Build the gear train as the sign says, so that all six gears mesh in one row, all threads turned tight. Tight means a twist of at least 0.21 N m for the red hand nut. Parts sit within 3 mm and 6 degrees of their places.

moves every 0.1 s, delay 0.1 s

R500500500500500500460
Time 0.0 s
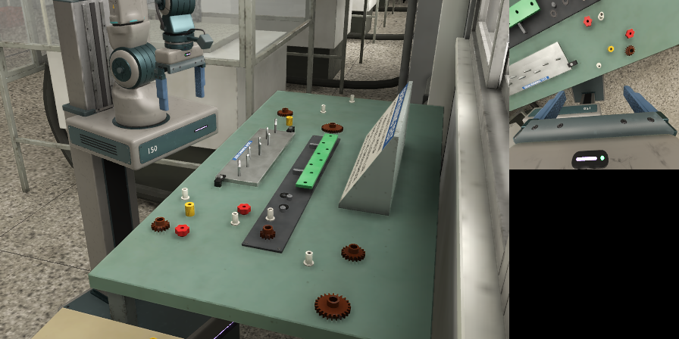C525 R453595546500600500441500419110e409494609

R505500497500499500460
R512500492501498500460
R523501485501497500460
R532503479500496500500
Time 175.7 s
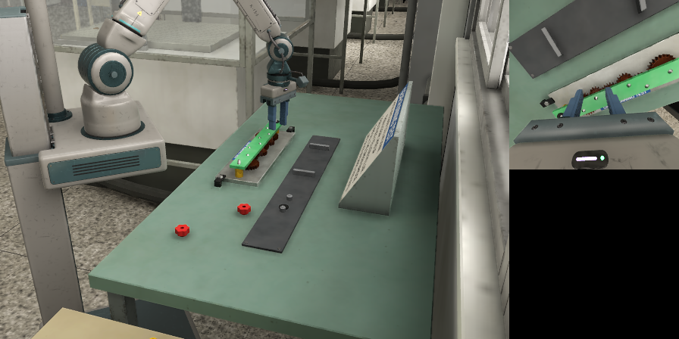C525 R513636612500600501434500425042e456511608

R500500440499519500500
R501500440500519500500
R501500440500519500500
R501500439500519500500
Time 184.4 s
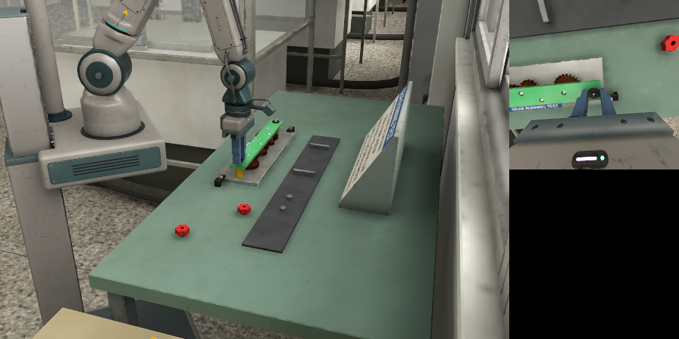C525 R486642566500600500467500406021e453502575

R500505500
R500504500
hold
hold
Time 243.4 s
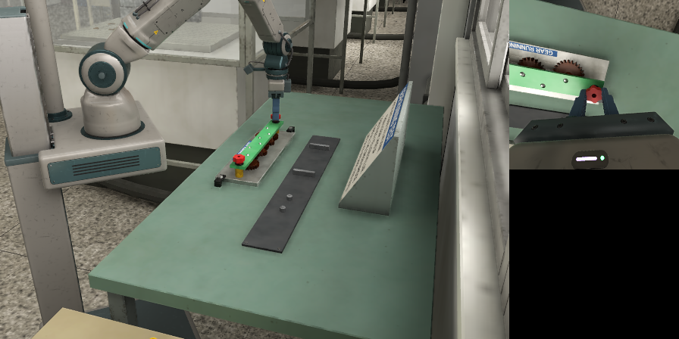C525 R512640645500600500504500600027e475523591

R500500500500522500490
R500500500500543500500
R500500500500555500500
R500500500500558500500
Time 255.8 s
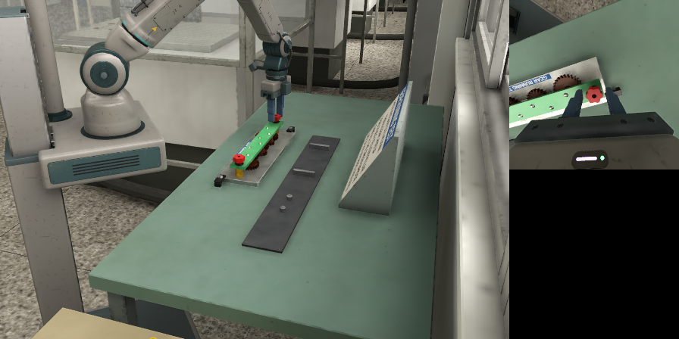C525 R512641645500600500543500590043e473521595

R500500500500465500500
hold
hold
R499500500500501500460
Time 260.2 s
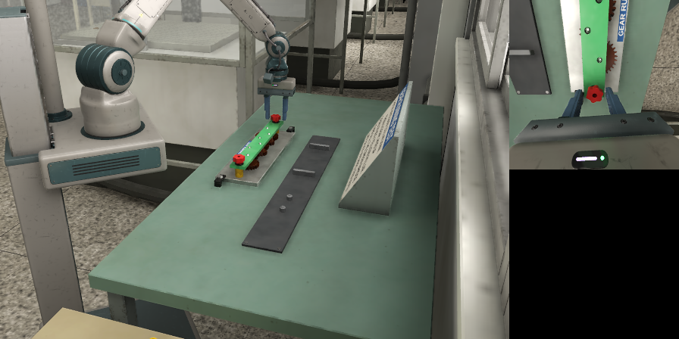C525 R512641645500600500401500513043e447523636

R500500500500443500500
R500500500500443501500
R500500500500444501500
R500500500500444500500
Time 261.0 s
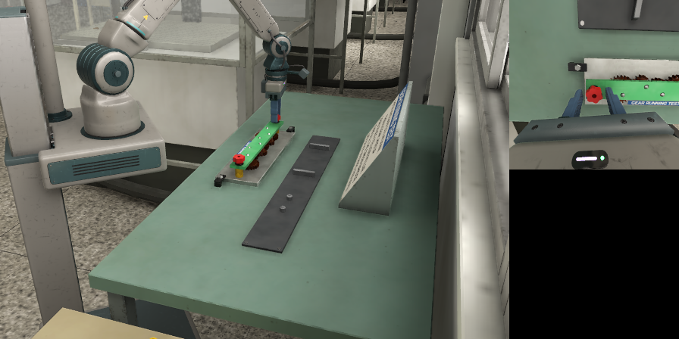C525 R512641645500600500489500401043e457518621

R500500500500443500500
R500500500501444500500
R500500500501444500500
R500500500500443501500
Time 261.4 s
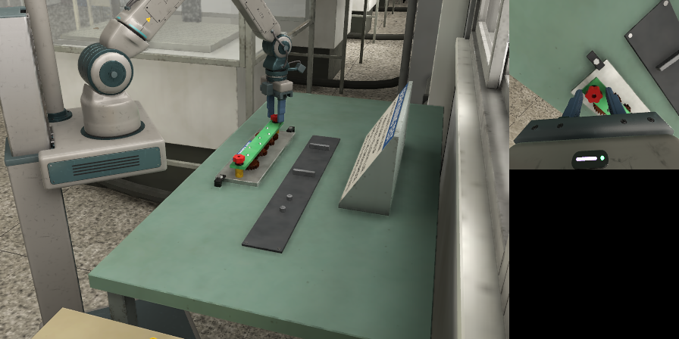C525 R512641645500600500564500423043e461518614

R499500500500443500500
R500500500500443500500
R499500500500443500500
R500500500500444500500
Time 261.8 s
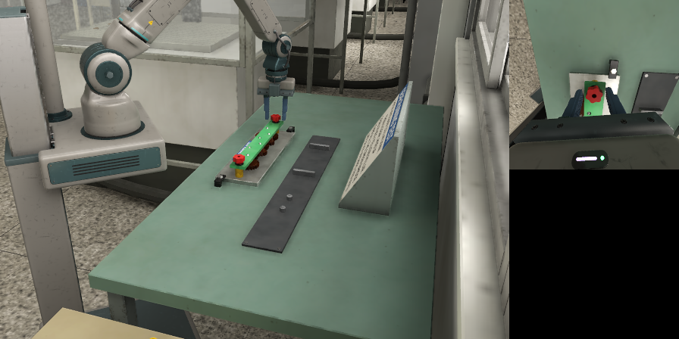C525 R512641645500600500600500493043e466518606

R500500500501444501500
R500500500501443501500
R500500500501443500500e510505485
R500500500500443500500
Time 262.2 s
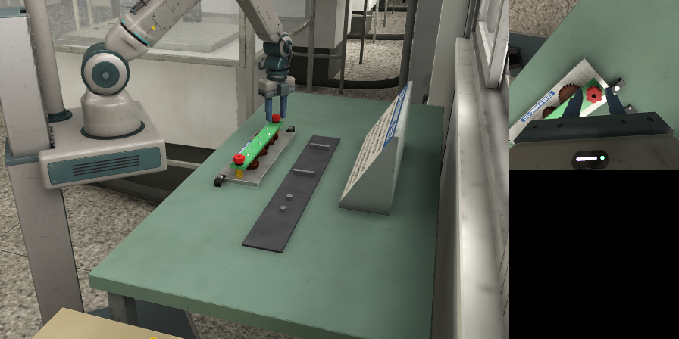C525 R512641645500600500575500566043e471520599

R500500500500443500500
R500500500501447500500
R500500499501466500500
R500499500500486500500
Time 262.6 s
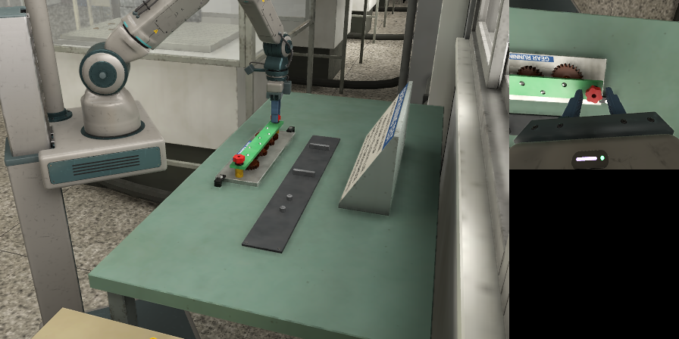C525 R512641645500600500509500600043e475523592

hold
R500500500500500500460
R499500500500501500460
R499500500500501500460
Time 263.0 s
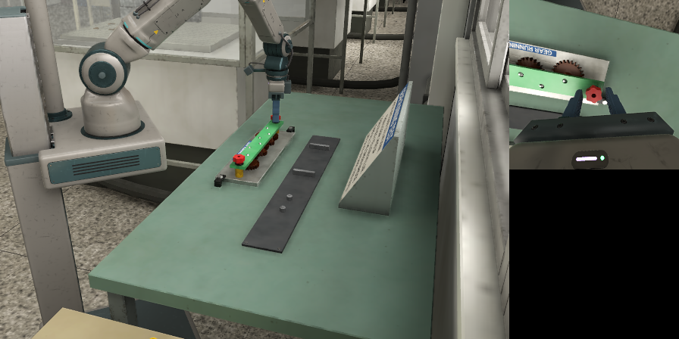C525 R512641645500600500504500600030e475524591

R500500500500500500490
R500500500500503500490
R500500500500522500490
R500500500500542500500
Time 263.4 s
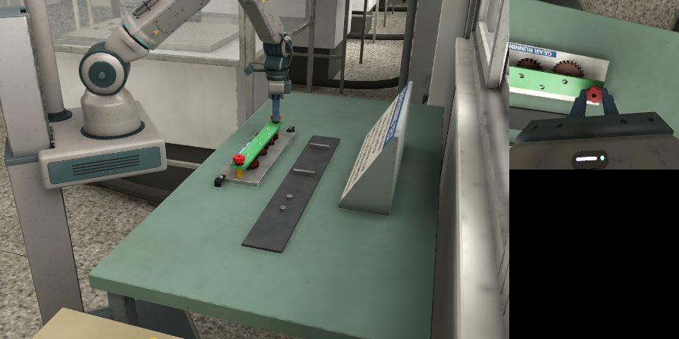C525 R512641645500600500508500600027e475523591

R500500500500554500500
R500500500499556500500
R500500500499556500500
R500500500499556500500
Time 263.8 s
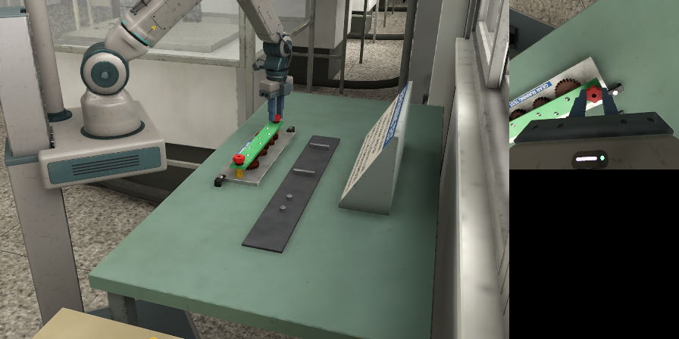C525 R512641645500600500573500568027e472521597

R500500500499556500500
R500500500499556500500
R500501500499556500500
R500501500499556500500
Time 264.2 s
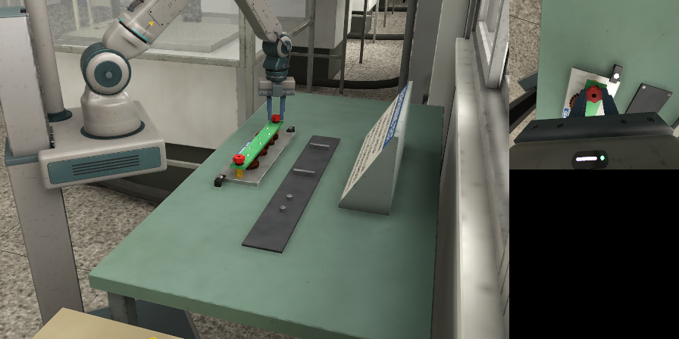C525 R512641645500600501600500496027e467519604

R500501500499556501500
R500501500499556501500
R500501500499556501500
R500501500499556500500
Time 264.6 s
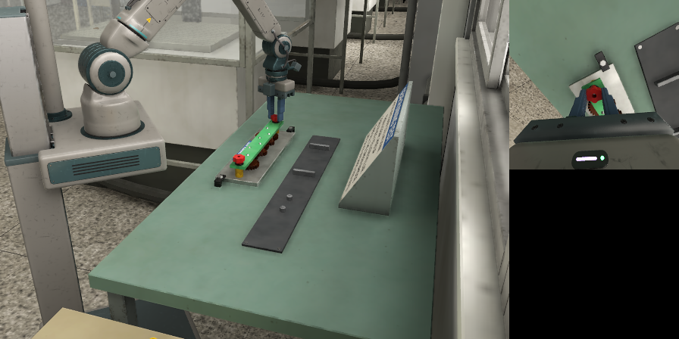C525 R512641645500600501568500427027e463518612

R500501500499556500500
R500501500499556500500
R501500500499556500500
R501500500499556500500
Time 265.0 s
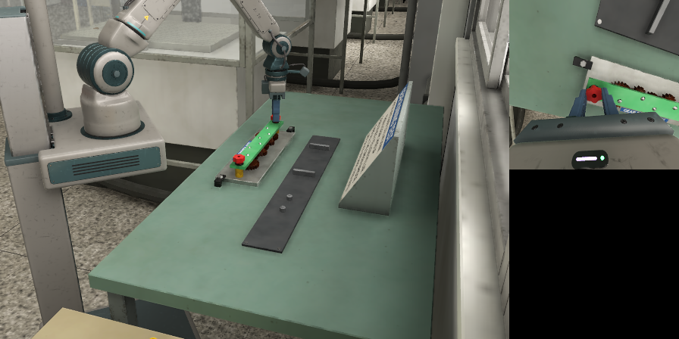C525 R512641645500600500496501400027e458518619

R501500499499556500500
R501500499499556500500
R501500499499556500500
R501500499499552500500
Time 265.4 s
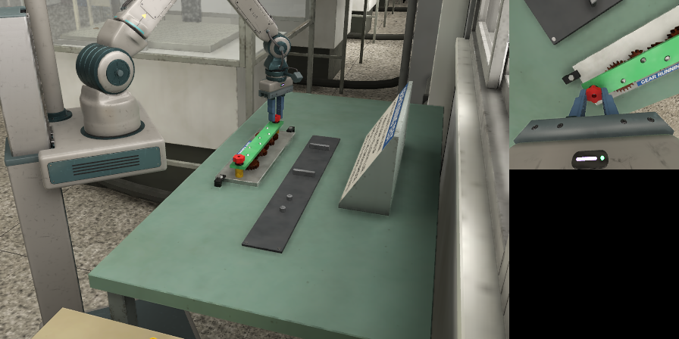C525 R512641645500600500427500432027e454519626

R501500500499535500500
hold
hold
R500500500
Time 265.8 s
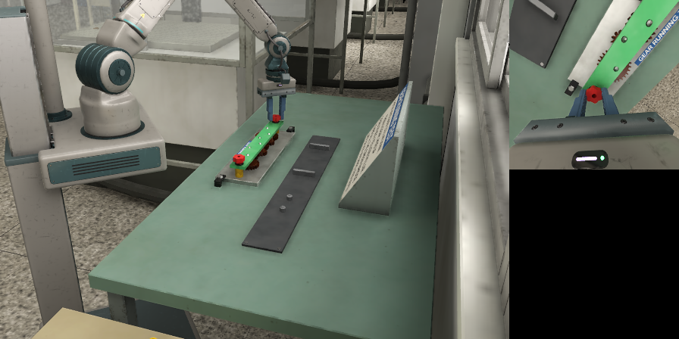C525 R512641645500600500406500465027e451521631

R500500500500502500513
hold
R500499500
R500498500
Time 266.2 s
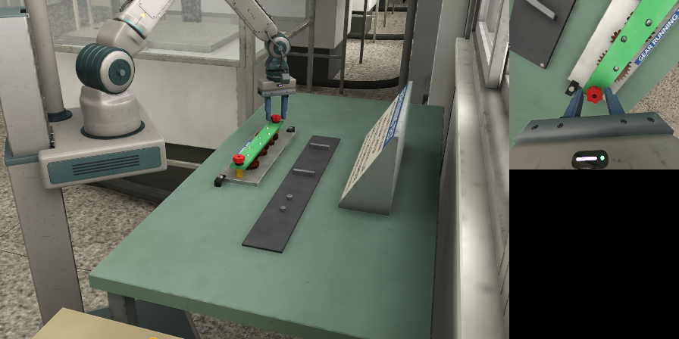C525 R512641645500600500406500466040e451521631

R500497500
R500491500
R500483500
R500470500
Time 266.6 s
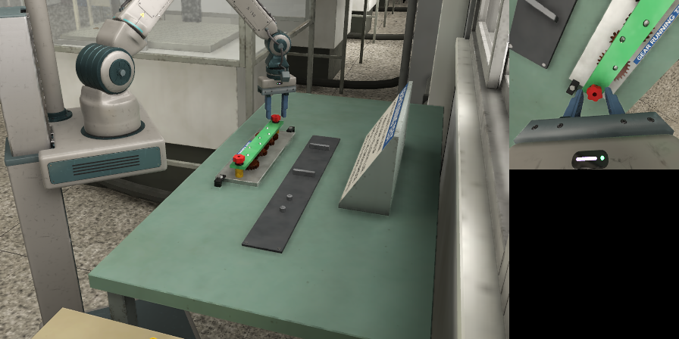C525 R512638645500600500406500467040e450520630

R500461499
R500456500
R499457500
R500464500500500500500
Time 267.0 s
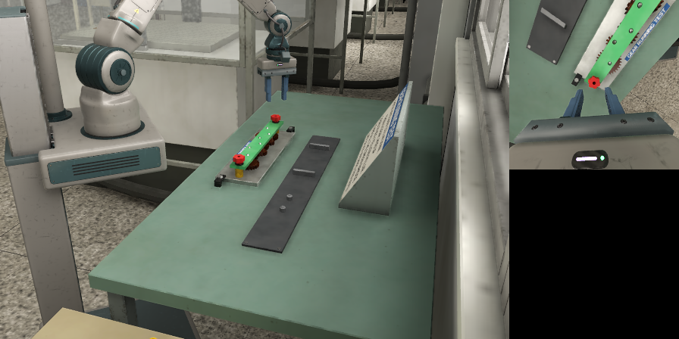C525 R512623645500600500406500467040e445513627

R500474500
R501486500
hold
hold
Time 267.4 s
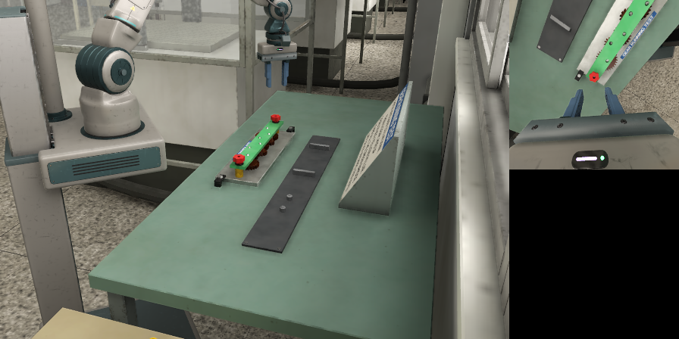C525 R512613645500600500406500467040e440509623

hold
hold
hold
hold
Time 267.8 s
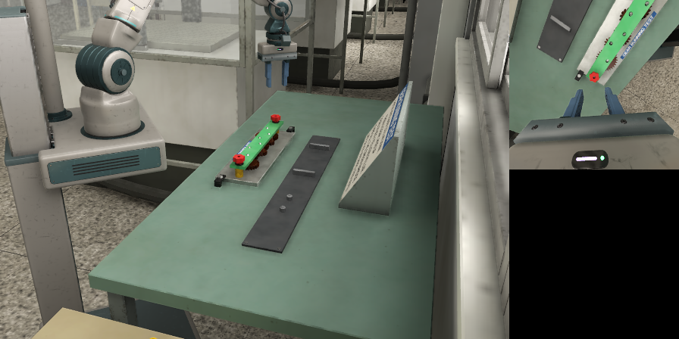C525 R512614645500600500406500467040e441509624

hold
hold
hold
hold
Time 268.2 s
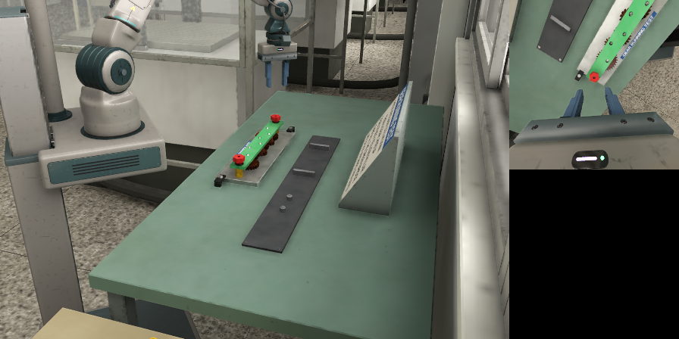C525 R512614645500600500406500467040e441509624

done
